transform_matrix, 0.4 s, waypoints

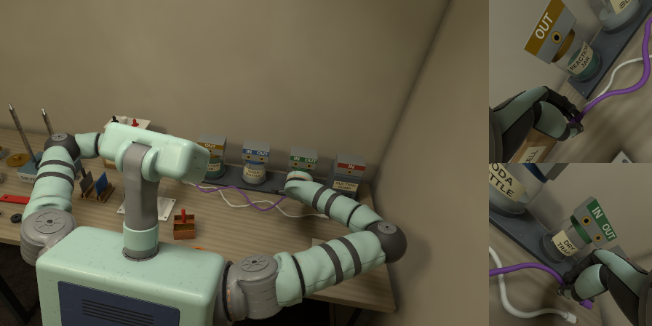R 606 -333 70, 16 -16 -98, 96 -20 19, 2, tips 12 26 105, 20 40 105, 6 42 107. L 595 119 72, -5 13 -99, -100 3 6, 10, tips 12 -26 104, 20 -47 105, 5 -51 105. Base. Camera -234 -238 850, 77 11 -62, 20 -98 7
right matrix: 0.227 0.961 0.157 0.606 0.967 -0.203 -0.156 -0.333 -0.118 0.187 -0.975 0.070; gripper: 0.002; thumb: 0.012 0.026 0.105; index: 0.020 0.040 0.105; middle: 0.006 0.042 0.107
left matrix: -0.040 -0.998 -0.052 0.595 -0.992 0.034 0.126 0.119 -0.124 0.056 -0.991 0.072; gripper: 0.010; thumb: 0.012 -0.026 0.104; index: 0.020 -0.047 0.105; middle: 0.005 -0.051 0.105
base: 0.000 0.000 0.000

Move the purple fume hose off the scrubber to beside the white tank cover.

right matrix: 0.279 0.955 0.098 0.567 0.953 -0.263 -0.152 -0.392 -0.119 0.136 -0.984 0.070; gripper: 0.000; thumb: 0.013 0.038 0.102; index: 0.019 0.037 0.104; middle: 0.005 0.035 0.104
left matrix: -0.098 -0.994 -0.045 0.566 -0.988 0.092 0.127 0.062 -0.122 0.057 -0.991 0.062; gripper: 0.000; thumb: 0.014 -0.035 0.102; index: 0.019 -0.041 0.103; middle: 0.005 -0.047 0.103
base: 0.000 0.000 0.001
